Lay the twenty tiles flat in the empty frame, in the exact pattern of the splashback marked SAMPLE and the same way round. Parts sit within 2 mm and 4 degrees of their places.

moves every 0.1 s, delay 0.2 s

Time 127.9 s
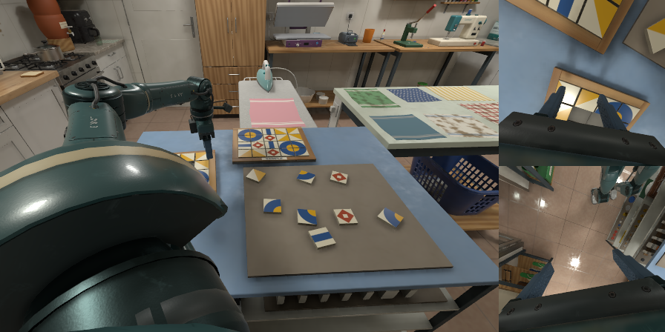C537 R609545190500600500443500582110e574506126 L465610412503600501528500404060e433542346 E555538

L555501489501488498500
L554500489501487499500
L555500489501487499500
L556500489501488498500e531501511
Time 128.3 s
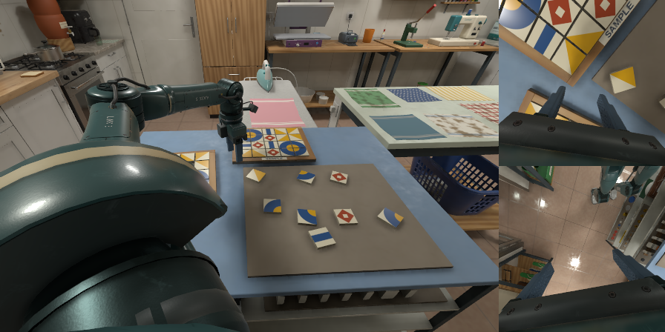C537 R609545190500600500443500582110e574506125 L491610407505600503547500412060e440544349 E555538

L556500489501488498500
L555500490502487499500
L555501489502487499500
L555500489502488498500
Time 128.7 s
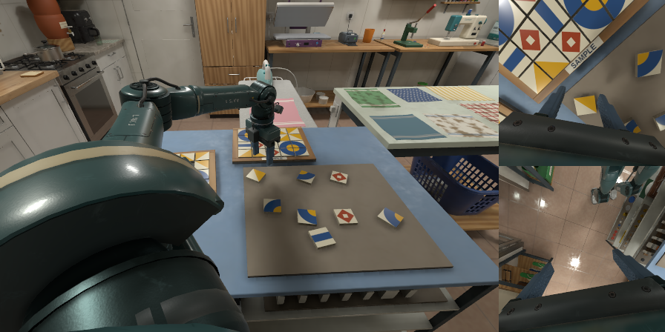C537 R609545190500600500443500582110e574506125 L515610402506600505562500421060e453545353 E555538

L555500489501488498500
L555500489501488499500
L555500489502488499500
L554500490502488499500
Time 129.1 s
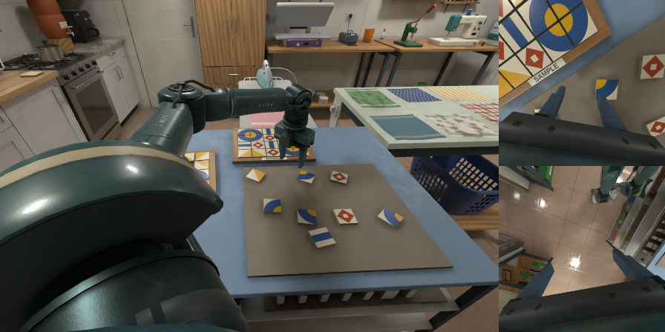C537 R609545190500600500443500582110e574506125 L538610398507599508575500434060e470547355 E555538

L553502490502488499500
L552505490502488499500
L542509491502491499500
L526513494502494499500
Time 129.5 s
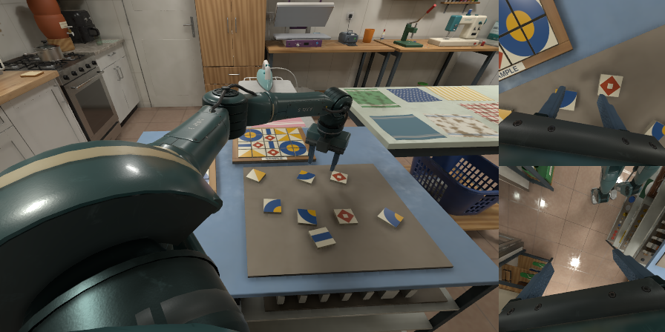C537 R609545190500600500443500582110e574506125 L561610393506599511586500448060e491548353 E555538

L513511498
L504506500500499500500
L501501500
hold
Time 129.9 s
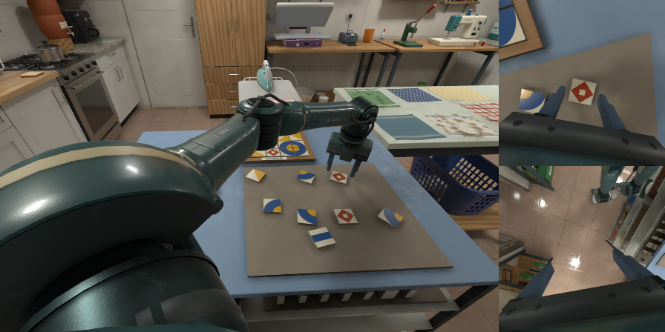C537 R609545190500600500443500582110e574506125 L573614390506599513590500457060e505551347 E555538

hold
L500507501
L500512501500501500500
L500512500
